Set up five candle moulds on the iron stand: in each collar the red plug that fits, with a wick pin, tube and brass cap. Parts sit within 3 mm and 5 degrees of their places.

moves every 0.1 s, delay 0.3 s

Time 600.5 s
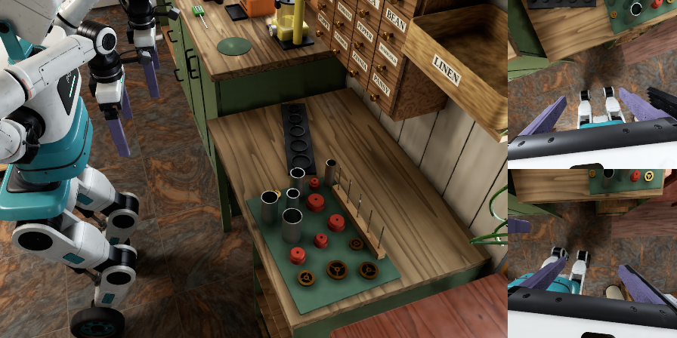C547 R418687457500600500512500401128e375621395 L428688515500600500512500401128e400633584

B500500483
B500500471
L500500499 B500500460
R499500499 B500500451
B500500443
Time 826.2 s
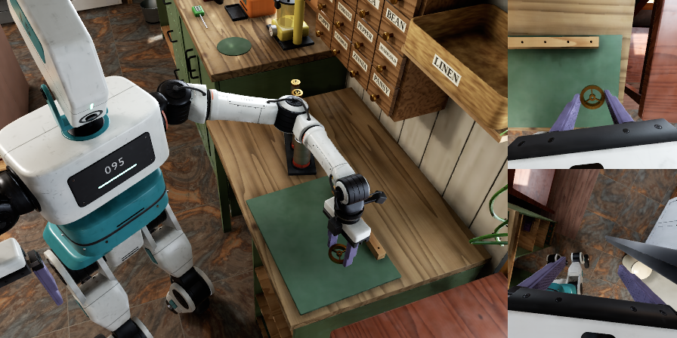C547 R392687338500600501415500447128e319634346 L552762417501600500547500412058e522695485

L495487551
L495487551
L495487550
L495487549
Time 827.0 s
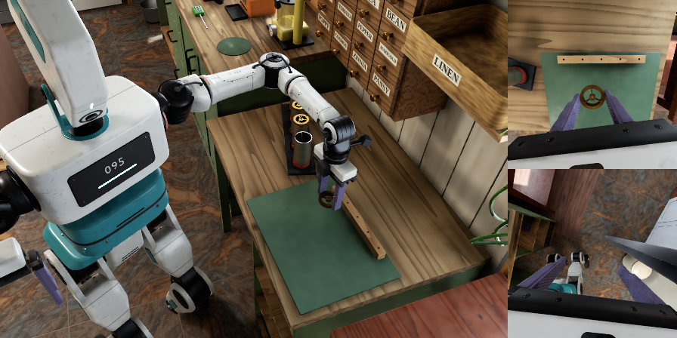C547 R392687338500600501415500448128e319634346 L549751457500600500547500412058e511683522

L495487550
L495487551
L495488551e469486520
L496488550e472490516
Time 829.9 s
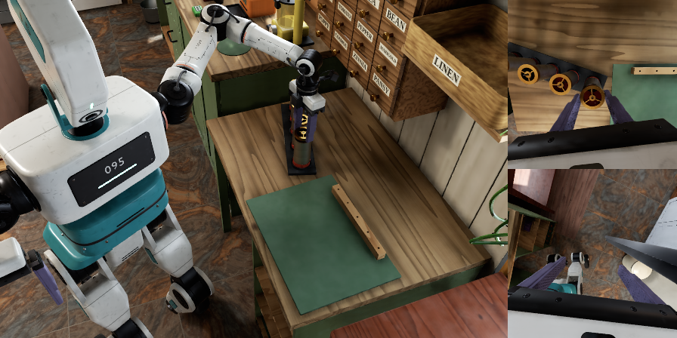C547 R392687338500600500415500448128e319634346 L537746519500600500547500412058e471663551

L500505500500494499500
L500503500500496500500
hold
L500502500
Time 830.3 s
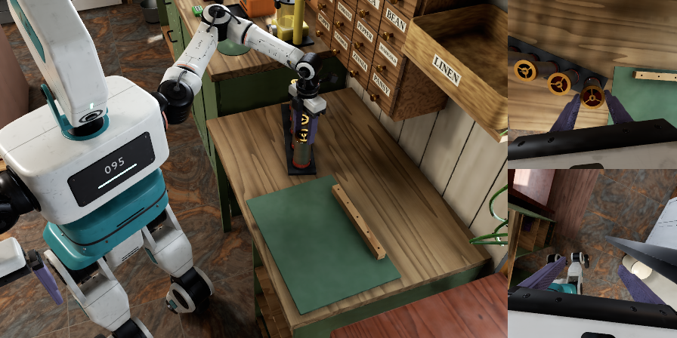C547 R392687338500600500415500447128e319634346 L537749519500600500554500416058e471663551

hold
L500502500500500500515
hold
hold
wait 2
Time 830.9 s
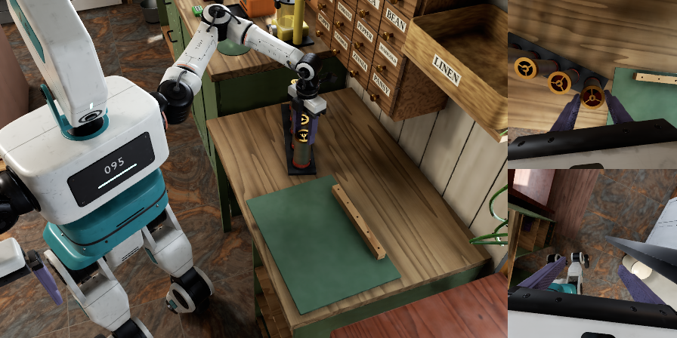C547 R392687338500600501415500447128e319634346 L537749519500600500556500417058e472663551

hold
hold
L500500500
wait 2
L500492500
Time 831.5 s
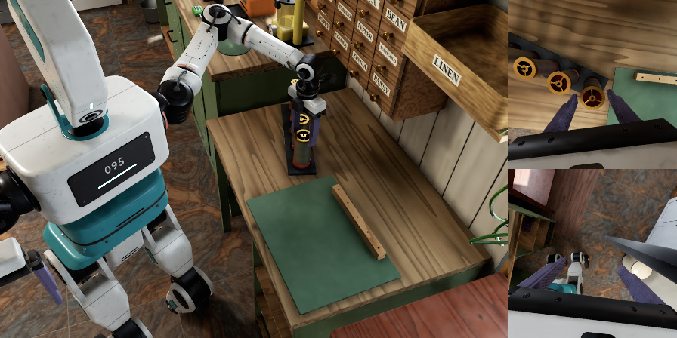C547 R392687338500600501415500448128e319634346 L537750519500600500556500417073e472663551

L500484499
L499480497
L498478492e500501500
L497480481
L496483471
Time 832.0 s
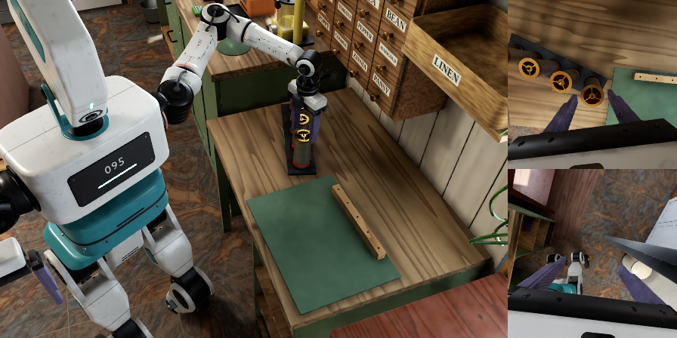C547 R392687338500600500415500448128e319634346 L537745519501600500556500417073e471663551

L495485465
L495486463
L495488467
L496491474
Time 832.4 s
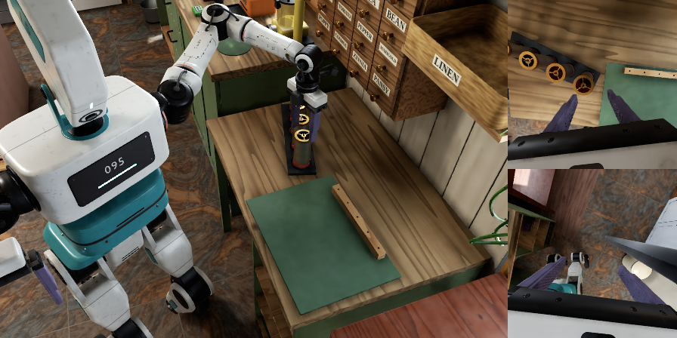C547 R392687338500600500415500448128e319634346 L535737510501600501556500417073e472663551

L498494481
L499496487
L499498493
L499499498
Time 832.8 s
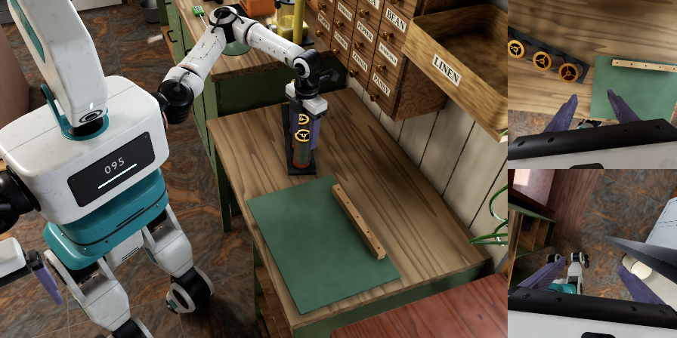C547 R392687338500600500415500447128e319634346 L533732497500600501556500417073e478664548

hold
hold
hold
hold
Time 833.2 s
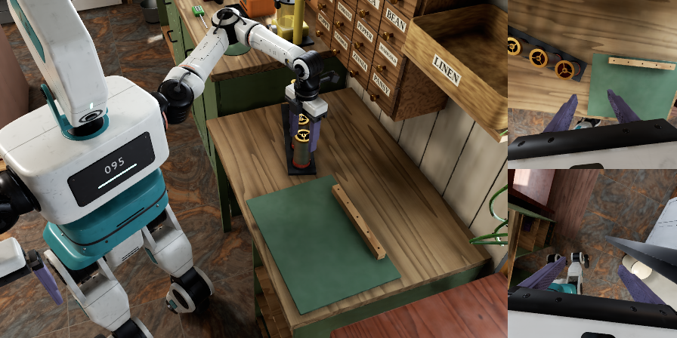C547 R392687338500600500415500447128e319634346 L533731494500600501556500417073e480664547

hold
hold
hold
hold
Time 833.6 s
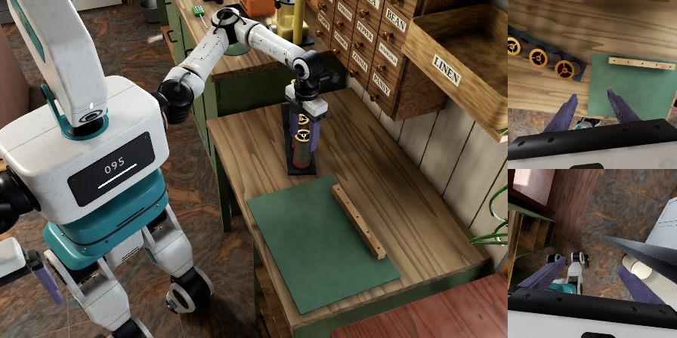C547 R392687338500600500415500448128e319634346 L533731494500600500556500417073e480664547

hold
hold
hold
hold
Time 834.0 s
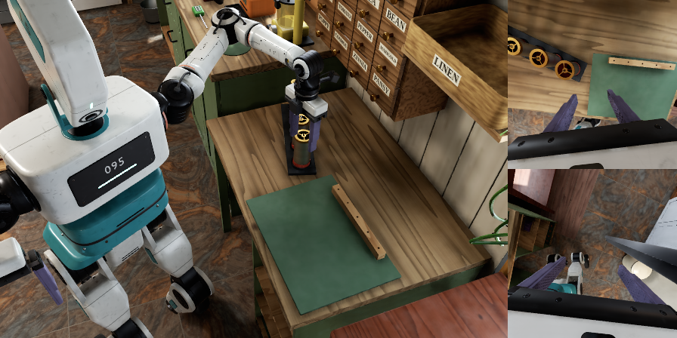C547 R392687338500600500415500448128e319634346 L533731494500600500556500417073e480664547

done
